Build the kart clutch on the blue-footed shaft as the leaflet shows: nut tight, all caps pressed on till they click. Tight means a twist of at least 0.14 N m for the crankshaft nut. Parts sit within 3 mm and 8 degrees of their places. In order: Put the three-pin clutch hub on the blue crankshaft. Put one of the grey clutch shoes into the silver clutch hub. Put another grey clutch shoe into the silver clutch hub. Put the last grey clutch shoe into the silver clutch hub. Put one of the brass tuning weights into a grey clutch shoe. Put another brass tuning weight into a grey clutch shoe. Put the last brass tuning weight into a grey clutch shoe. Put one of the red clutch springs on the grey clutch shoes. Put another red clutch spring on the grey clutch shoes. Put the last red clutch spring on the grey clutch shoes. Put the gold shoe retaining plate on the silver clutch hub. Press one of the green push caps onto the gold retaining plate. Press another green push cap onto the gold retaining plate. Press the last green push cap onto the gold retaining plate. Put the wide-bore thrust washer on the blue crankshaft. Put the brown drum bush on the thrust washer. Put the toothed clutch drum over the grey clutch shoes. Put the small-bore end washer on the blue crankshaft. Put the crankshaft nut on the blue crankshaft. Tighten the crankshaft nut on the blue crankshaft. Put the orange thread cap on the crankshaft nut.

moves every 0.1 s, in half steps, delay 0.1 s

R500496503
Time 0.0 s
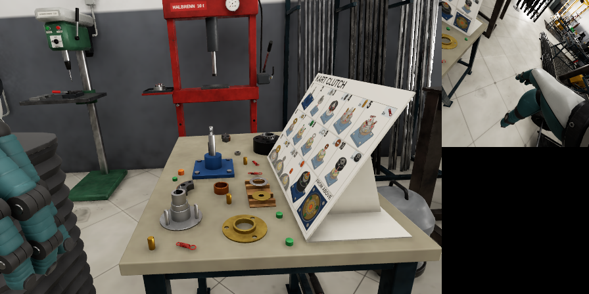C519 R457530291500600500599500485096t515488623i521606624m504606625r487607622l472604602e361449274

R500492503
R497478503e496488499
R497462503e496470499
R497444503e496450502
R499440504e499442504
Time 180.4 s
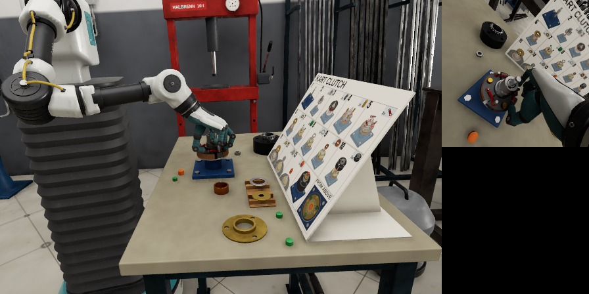C519 R492567432500600501599500517033t515514609i516580610m506543571r490541561l479539555e390520409

R499480502m500500503r500500502l500500503
R502458501l500500503
R504434498500508500500m500500501r500500502
R508418496503518500500r500500502
R513408490507536501500
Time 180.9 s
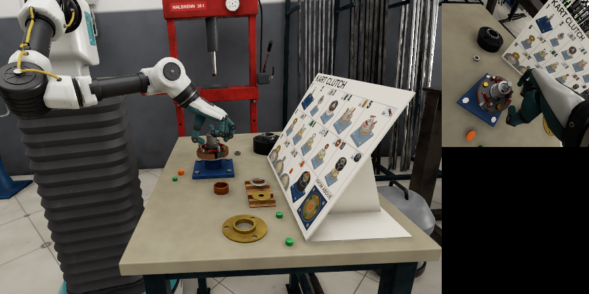C519 R493554431501600502600499509033t515514609i516580610m506543574r490541564l479539559e392511402

R521402481513552500500r500500502
R527408465514564499500
R530422446514568496500
R530450421514570493500
R531472398512570492500
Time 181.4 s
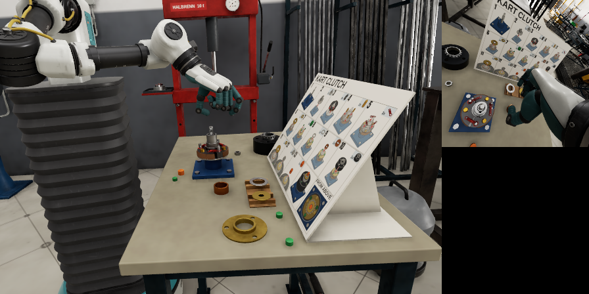C519 R499538422506599511593499463033t515514609i516580610m506543574r490541566l479539559e398492393

R531488382513572490500
R531494377512572489500
R531498374512572489500
R527508381511568491500
R522528396508564491500
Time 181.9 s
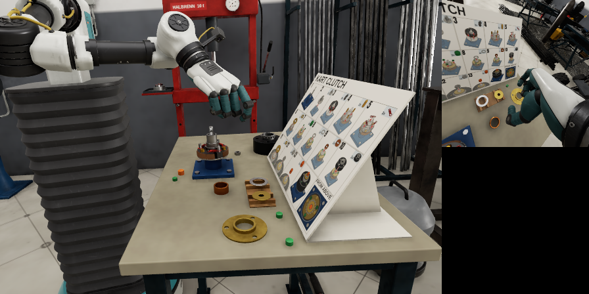C519 R507537392521597514557499418033t515514609i516580610m506543574r490541566l479539559e401496396

R515554411506560490500
R508578431503552490500
R503588447502544491500
R498596459501538493500
R497598463499536492500
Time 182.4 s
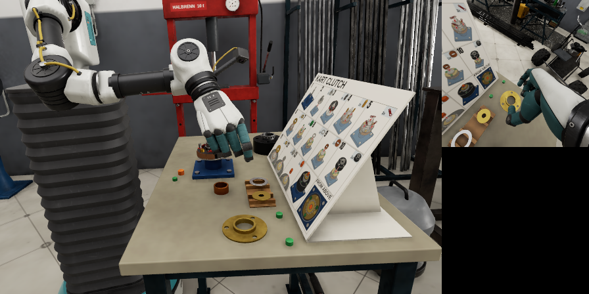C519 R509554374533594507518501402033t515514609i516580610m506543574r490541566l479539559e408514411

R496596468498534493500
R498588472498530493500
R499574483500522494500
R498556493500512497500
R499530502
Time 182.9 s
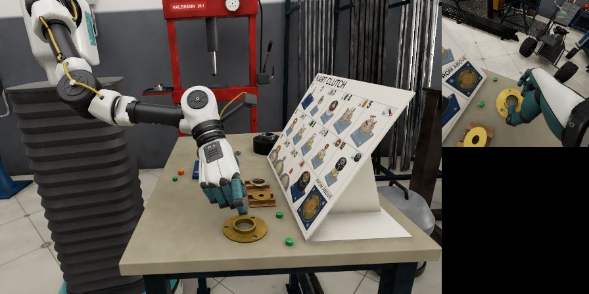C519 R509574367537593499497500400033t515514609i516580610m506543574r490541566l479539559e416521422

hold
hold
hold
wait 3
R496496502
hold
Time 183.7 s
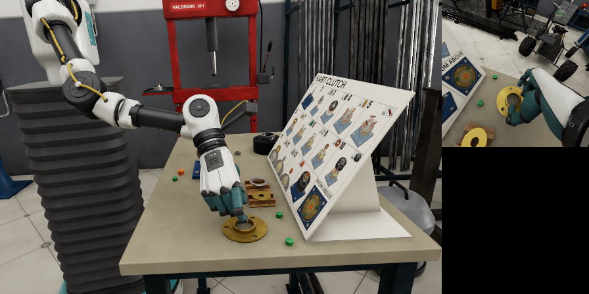C519 R509576367537593499497500400033t515514609i516580610m506543574r490541566l479539559e416522423

hold
hold
R499510504
R499526504
R499534504
R499528502
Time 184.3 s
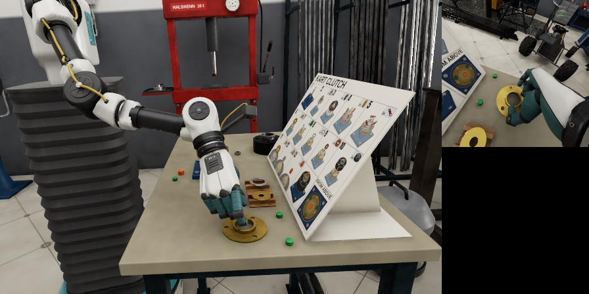C519 R509579367537593499497500400033t515514609i516580610m506543574r490541566l479539559e418522426

R499524502
R496522502
R497512503
hold
hold
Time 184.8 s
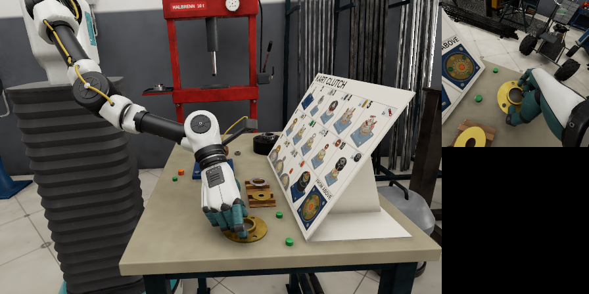C519 R509584367538593499497500400033t516514609i516580610m506543574r490541566l479539559e420522428

Rt501505498i501495498
hold
hold
Rt500505499i499502500
Rt500504499i500496499r500500499
